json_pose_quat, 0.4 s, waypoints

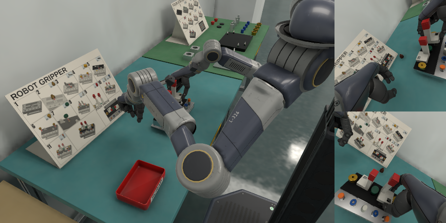R 466 -48 117, 0 15 -99, 100 -2 0, 32, tips 15 22 124, 24 69 125, 7 69 125, -11 43 56, -22 42 51. L 520 186 149, 0 0 -100, -82 57 0, 20, tips 15 -29 124, 24 -64 125, 7 -64 125, -10 -40 66, -22 -39 60. Base. Camera 125 748 701, 35 -71 -62, -90 -44 1
{"right": {"position": [0.466, -0.048, 0.117], "rotation": [0.052, -0.714, -0.697, -0.052], "gripper": 0.032, "thumb": [0.015, 0.022, 0.124], "index": [0.024, 0.069, 0.125], "middle": [0.007, 0.069, 0.125], "ring": [-0.011, 0.043, 0.056], "little": [-0.022, 0.042, 0.051]}, "left": {"position": [0.520, 0.186, 0.149], "rotation": [0.000, 0.464, -0.886, 0.001], "gripper": 0.020, "thumb": [0.015, -0.029, 0.124], "index": [0.024, -0.064, 0.125], "middle": [0.007, -0.064, 0.125], "ring": [-0.010, -0.040, 0.066], "little": [-0.022, -0.039, 0.060]}, "base": [0.000, 0.000, 0.000]}

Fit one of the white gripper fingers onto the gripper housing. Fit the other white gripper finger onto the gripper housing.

{"right": {"position": [0.466, -0.048, 0.113], "rotation": [0.053, -0.713, -0.697, -0.053], "gripper": 0.018, "thumb": [0.016, 0.040, 0.120], "index": [0.023, 0.060, 0.123], "middle": [0.006, 0.060, 0.122], "ring": [-0.010, 0.042, 0.056]}, "left": {"position": [0.520, 0.186, 0.148], "rotation": [0.000, 0.465, -0.885, 0.000], "index": [0.024, -0.065, 0.125], "middle": [0.007, -0.065, 0.125], "little": [-0.021, -0.039, 0.059]}, "base": [0.000, 0.001, 0.001]}
